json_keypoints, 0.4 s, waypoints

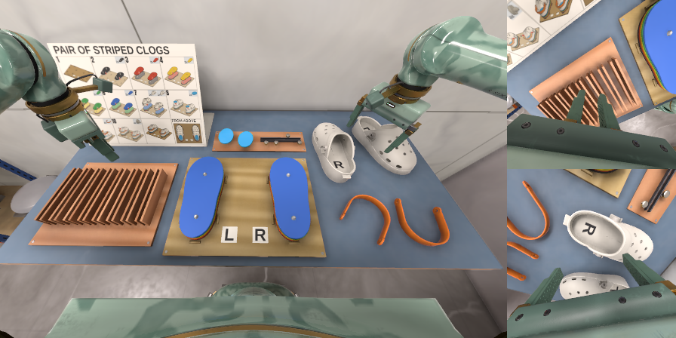R 527 -323 127, 4 -1 -100, 81 59 3, 110. L 455 360 135, 0 0 -100, -71 -71 0, 24. Base. Head 0 55. Camera 180 0 457, 57 0 -82, 0 -100 0
{"right": {"points": [522.4, -321.7, 247.2, 474.9, -360.9, 125.4, 580.1, -284.5, 129.2]}, "left": {"points": [455.7, 360.0, 255.5, 439.7, 344.2, 135.5, 471.2, 375.5, 135.4]}, "base": [0.0, 0.0, 0.000], "head": [0.001, 0.960]}

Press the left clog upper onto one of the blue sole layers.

{"right": {"points": [560.5, -392.5, 258.9, 560.6, -455.6, 137.9, 587.6, -328.5, 141.5]}, "left": {"points": [455.4, 359.8, 255.3, 439.4, 344.1, 135.3, 470.8, 375.4, 135.2]}}
